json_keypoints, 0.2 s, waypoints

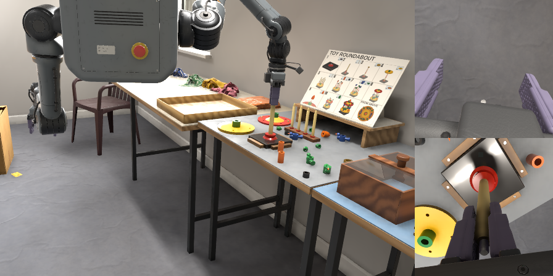R 248 -547 974, 0 0 -100, -100 2 0, 17. L 479 454 754, 21 11 -97, 1 -99 -11, 94. Base. Camera -1173 -177 1300, 94 -7 -32, -6 -100 4
{"right": {"points": [248.0, -547.7, 1093.9, 265.9, -547.9, 973.9, 229.2, -547.0, 974.0]}, "left": {"points": [453.2, 440.3, 870.7, 479.3, 397.0, 747.8, 478.0, 510.3, 760.6]}, "base": [0.0, 0.0, 0.000]}

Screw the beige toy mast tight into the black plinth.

{"right": {"points": [248.7, -548.4, 1093.9, 257.3, -552.5, 973.9, 239.4, -543.5, 974.0]}, "left": {"points": [453.5, 440.4, 870.8, 479.7, 397.2, 748.0, 478.3, 510.5, 760.7]}, "base": [0.0, -0.3, 0.000]}
